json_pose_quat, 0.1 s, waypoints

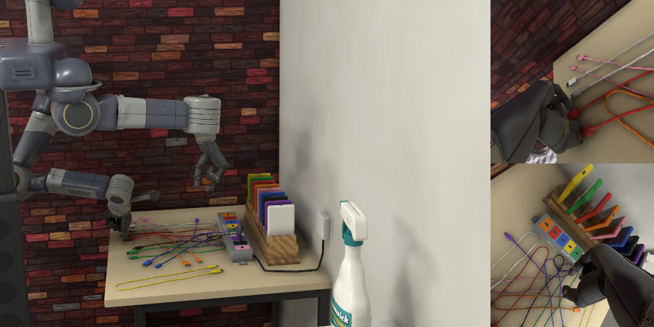R 462 46 166, -48 -6 -88, 87 -15 -47, 10, tips 15 29 124, 15 64 126, 7 43 74, -10 40 66, -21 39 59. L 235 144 -3, 1 9 -100, -9 -99 -9, 13, tips 17 -27 106, 17 -66 107, 7 -44 74, -10 -40 66, -21 -39 60. Base. Camera -72 -1752 739, 34 91 -26, 94 -35 -1
{"right": {"position": [0.462, 0.046, 0.166], "rotation": [0.140, -0.728, -0.638, 0.206], "gripper": 0.010, "thumb": [0.015, 0.029, 0.124], "index": [0.015, 0.064, 0.126], "middle": [0.007, 0.043, 0.074], "ring": [-0.010, 0.040, 0.066], "little": [-0.021, 0.039, 0.059]}, "left": {"position": [0.235, 0.144, -0.003], "rotation": [0.044, -0.998, 0.044, -0.001], "gripper": 0.013, "thumb": [0.017, -0.027, 0.106], "index": [0.017, -0.066, 0.107], "middle": [0.007, -0.044, 0.074], "ring": [-0.010, -0.040, 0.066], "little": [-0.021, -0.039, 0.060]}, "base": [0.000, 0.000, 0.000]}

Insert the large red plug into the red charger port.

{"right": {"rotation": [0.137, -0.732, -0.636, 0.201], "gripper": 0.017, "thumb": [0.015, 0.024, 0.124], "index": [0.015, 0.068, 0.125]}, "left": {"position": [0.235, 0.144, -0.004], "rotation": [0.045, -0.998, 0.043, -0.001], "gripper": 0.007, "thumb": [0.018, -0.032, 0.106], "index": [0.017, -0.062, 0.108], "ring": [-0.010, -0.041, 0.066]}, "base": [-0.001, -0.001, 0.000]}
